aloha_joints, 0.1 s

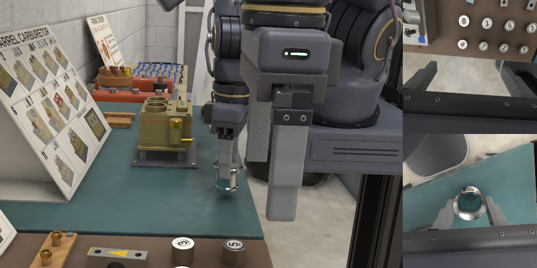R joints -50 68 16 96 -39 42 -71, 252 194 840, 0 0 -100, 26 96 0, 50. L joints 39 14 -23 93 -5 57 -59, 260 587 988, 0 0 -100, 0 -100 0, 110. Torso joints 543. Base. Camera 331 936 1128, -4 -95 -30, -100 3 5
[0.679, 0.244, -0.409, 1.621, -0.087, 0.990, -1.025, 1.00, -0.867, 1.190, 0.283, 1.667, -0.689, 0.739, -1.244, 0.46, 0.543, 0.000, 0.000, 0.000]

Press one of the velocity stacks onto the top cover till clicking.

[0.678, 0.243, -0.409, 1.622, -0.087, 0.989, -1.025, 1.00, -0.831, 1.110, 0.308, 1.701, -0.670, 0.786, -1.281, 0.36, 0.543, 0.000, 0.000, 0.000]
